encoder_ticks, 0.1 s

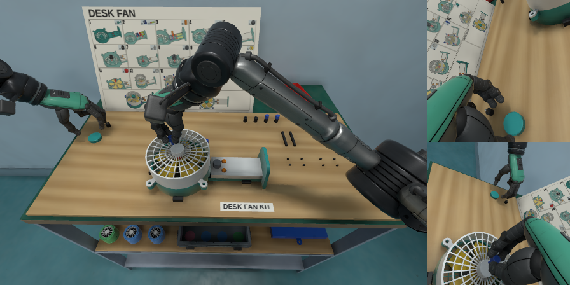R joints 68 17 -56 111 55 -85 17, 432 93 166, 0 0 -100, 52 86 0, 4, tips 15 38 125, 25 56 126, 6 59 125, -10 42 56, -22 41 51. L joints 79 64 -75 68 117 -66 -67, 567 382 60, 0 0 -100, -49 87 0, 51, tips 14 -14 125, 23 -80 126, 6 -80 126, -10 -40 66, -22 -39 59. Torso joints 222. Base. Head 0 40. Camera 149 0 469, 66 0 -75, 0 -100 0
2819,2239,1409,3309,2679,1077,2242,4,15,38,125,25,56,126,6,59,125,-10,42,56,-22,41,51,2947,2771,1191,2817,3380,1296,1290,51,14,-14,125,23,-80,126,6,-80,126,-10,-40,66,-22,-39,59,222,0,0,2048,2050,2503

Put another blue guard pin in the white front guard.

2821,2168,1359,3323,2624,1059,2323,0,17,48,122,23,50,124,6,54,123,-10,42,56,-21,41,52,2947,2771,1191,2817,3381,1296,1290,51,15,-14,125,23,-80,126,6,-80,126,-10,-40,66,-21,-39,59,222,0,0,2048,2050,2503
